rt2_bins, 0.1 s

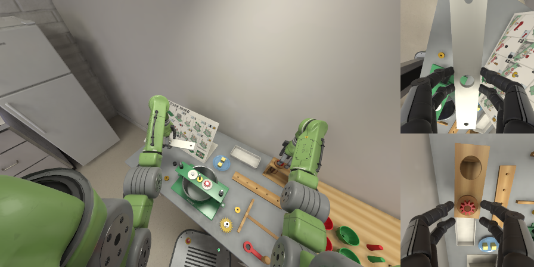R 576 -349 171, 0 1 -100, -93 36 1, 48, tips 18 -32 147, 18 32 146, -18 32 147, -18 -32 146. L 522 289 226, 0 0 -100, 100 1 0, 44, tips 19 29 146, 18 -30 146, -18 -30 146, -18 30 146. Base. Camera 111 17 823, 64 14 -75, 22 -98 0

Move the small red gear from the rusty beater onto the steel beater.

0 129 129 128 128 128 128 157 128 128 128 128 128 128 128 128 128 128 128 128 128 128 128 128 128 128 197 128 128 128 128 128 128 128 128 128 128 128 128 128 128 128
